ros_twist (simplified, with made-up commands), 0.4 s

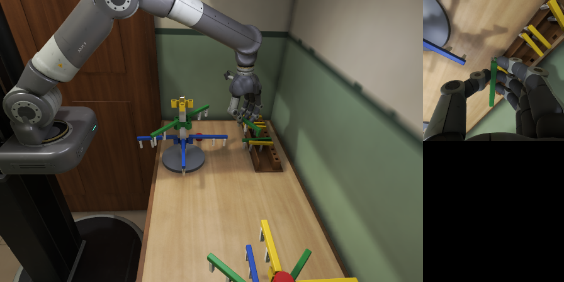R 703 152 180, 7 1 -100, 83 55 7, 6, tips 0 -16 175, 30 14 178, 0 14 178, -30 14 178. Base. Camera 514 -698 675, 7 81 -58, 100 -6 4

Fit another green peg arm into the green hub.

twist: {linear: {x: -0.079, y: -0.088, z: 0.048}, angular: {x: -0.01, y: -0.02, z: -1.82}}
gripper: {position: 0.000}
thumb: {thumb_x: 0.000, thumb_y: 0.000, thumb_z: 0.000}
index: {index_x: 0.000, index_y: 0.000, index_z: 0.000}
middle: {middle_x: 0.000, middle_y: 0.000, middle_z: 0.000}
ring: {ring_x: 0.000, ring_y: 0.000, ring_z: 0.000}
cmd_vel: {linear: {x: 0.000, y: 0.000}, angular: {z: 0.000}}
